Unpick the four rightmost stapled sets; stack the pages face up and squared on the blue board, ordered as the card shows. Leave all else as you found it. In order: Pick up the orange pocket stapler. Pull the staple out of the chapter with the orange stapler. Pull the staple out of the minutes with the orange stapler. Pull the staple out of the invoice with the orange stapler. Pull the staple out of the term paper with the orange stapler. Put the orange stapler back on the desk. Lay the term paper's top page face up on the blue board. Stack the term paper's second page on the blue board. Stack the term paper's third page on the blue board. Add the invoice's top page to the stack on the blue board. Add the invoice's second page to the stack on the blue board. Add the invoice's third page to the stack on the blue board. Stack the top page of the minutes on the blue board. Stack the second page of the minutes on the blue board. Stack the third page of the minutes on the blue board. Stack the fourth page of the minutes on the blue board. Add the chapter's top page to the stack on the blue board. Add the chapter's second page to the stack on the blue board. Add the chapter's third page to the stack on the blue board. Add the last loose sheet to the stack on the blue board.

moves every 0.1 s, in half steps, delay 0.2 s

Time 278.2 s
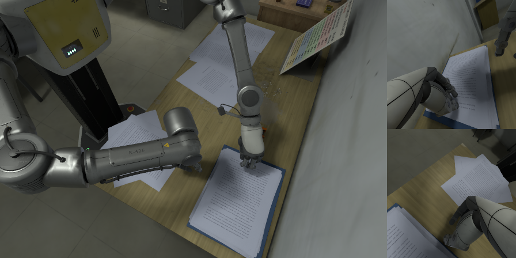C559 R496678315559578481425562524014t515529634i516572635m507547580r489543571e413606290 L540680327502600494481506598008t516462635i525437636m506437636r489456571e511584422

R458502512500476500500 L438490595500502502500
R456502512500476500500 L429494587502506502500
R458502512500476500500 L419498577502508502500
R458504512502476500500 L410502564502508502500
R458504510502474500500 L402506554502510502500
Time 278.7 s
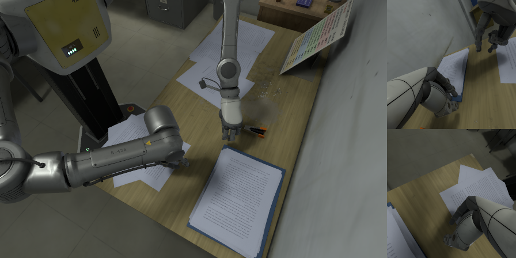C559 R485679319562578494422563507014t515529634i516572635m507547580r489543571e404605284 L524677351502600494484507598009t516462634i525437636m506437636r489456571e518576447

R458502512500474500500 L396508544502512502500e503502518
R460502512500476500500 L393508538500514502500e500504504
R460502512500476500500 L393510536500514502500e502506500
R458504512500476500500 L393510536502514502500
R458502512500476500500 L393508534502512502500
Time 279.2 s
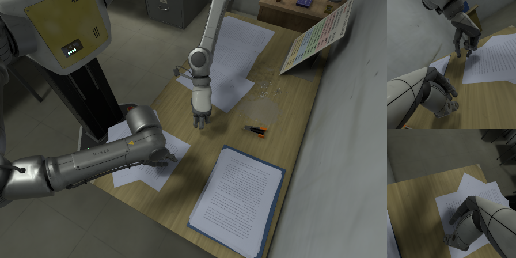C559 R475680322562578509423563489014t515529634i516572635m507547580r489543571e396605280 L498679364501600493493507600009t516462634i525437636m506437636r489456571e519575456

R460502512500476500500 L393508534500512500500
R460502512500474500500 L393508536500514500500e501520476
R460502514502474500500 L393508536500514502500e499520466
R458502512502476500500 L395508534502512502500
R458504512500476500500 L399512532502512500500
